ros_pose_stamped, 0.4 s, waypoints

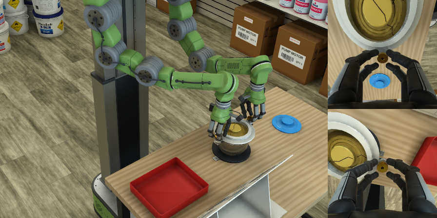R 520 42 982, 0 0 -100, 27 -96 0, 18, tips 18 -17 147, 18 17 147, -18 17 147, -18 -17 147. L 523 238 982, 0 0 -100, -99 13 0, 15, tips 19 15 146, 18 -16 147, -18 -16 146, -18 17 147. Base. Camera 1319 -942 2049, -60 52 -60, 64 77 2
right_pose: {position: {x: 0.5204, y: 0.0423, z: 0.9815}, orientation: {x: -0.991, y: -0.136, z: -0.002, w: 0.000}}
right_gripper: {position: 0.0177}
right_thumb: {thumb_x: 0.0182, thumb_y: -0.0171, thumb_z: 0.1469}
right_index: {index_x: 0.0184, index_y: 0.0166, index_z: 0.1466}
right_middle: {middle_x: -0.0184, middle_y: 0.0170, middle_z: 0.1466}
right_ring: {ring_x: -0.0184, ring_y: -0.0174, ring_z: 0.1465}
left_pose: {position: {x: 0.5234, y: 0.2383, z: 0.9818}, orientation: {x: -0.660, y: 0.751, z: -0.001, w: 0.000}}
left_gripper: {position: 0.0151}
left_thumb: {thumb_x: 0.0188, thumb_y: 0.0152, thumb_z: 0.1464}
left_index: {index_x: 0.0184, index_y: -0.0159, index_z: 0.1465}
left_middle: {middle_x: -0.0184, middle_y: -0.0162, middle_z: 0.1464}
left_ring: {ring_x: -0.0184, ring_y: 0.0167, ring_z: 0.1466}
base: {forward: 0.0000, left: 0.0000, turn_left: 0.000}

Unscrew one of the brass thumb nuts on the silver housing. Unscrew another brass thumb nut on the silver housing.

right_pose: {position: {x: 0.5205, y: 0.0418, z: 0.9811}, orientation: {x: -0.952, y: 0.306, z: -0.001, w: -0.001}}
right_gripper: {position: 0.0153}
right_thumb: {thumb_x: 0.0176, thumb_y: -0.0158, thumb_z: 0.1467}
right_index: {index_x: 0.0184, index_y: 0.0165, index_z: 0.1468}
right_middle: {middle_x: -0.0184, middle_y: 0.0157, middle_z: 0.1466}
right_ring: {ring_x: -0.0184, ring_y: -0.0159, ring_z: 0.1463}
left_pose: {position: {x: 0.5232, y: 0.2382, z: 0.9816}, orientation: {x: -0.274, y: 0.962, z: -0.001, w: -0.001}}
left_gripper: {position: 0.0156}
left_thumb: {thumb_x: 0.0187, thumb_y: 0.0153, thumb_z: 0.1464}
left_index: {index_x: 0.0184, index_y: -0.0164, index_z: 0.1465}
left_middle: {middle_x: -0.0184, middle_y: -0.0163, middle_z: 0.1461}
left_ring: {ring_x: -0.0184, ring_y: 0.0163, ring_z: 0.1467}
base: {forward: 0.0001, left: -0.0001, turn_left: 0.000}
